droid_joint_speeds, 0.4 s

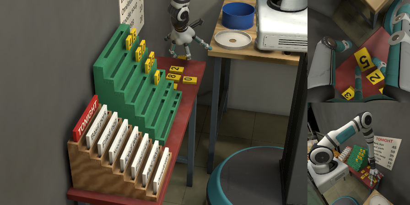R joints 18 55 114 -65 24 -29, 444 -223 57, -10 -36 -93, 26 89 -37, 66, tips 0 -38 146, 105 -34 136, 26 33 146, -27 33 146, -105 -34 136. Torso joints 779. Base. Camera 287 1773 1191, 12 -81 -58, -99 -14 -1

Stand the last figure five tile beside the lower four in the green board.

[-0.06, -0.30, 0.13, 1.18, -0.08, -0.47, 0.59, 0.000, -0.004, 0.003, 0.010, -0.004, -0.008, 0.001, 0.003, 0.001, 0.003, 0.002, 0.001, -0.017, -0.007, -0.016, 0.000, 0.000, 0.000, 0.000]
